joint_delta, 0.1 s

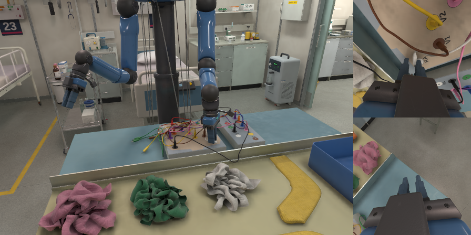R joints 42 3 122 0 -88 0, 432 -530 254, 45 -40 -80, -66 -75 0, 21. L joints -15 26 64 -4 -88 -113, 584 94 70, 5 6 -100, -78 62 0, 20. Torso joints 837. Base. Camera 1483 -238 630, -89 17 -42, 20 98 -3

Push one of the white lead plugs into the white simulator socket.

R501500500501500500500 L485487537468488513520 B500500500
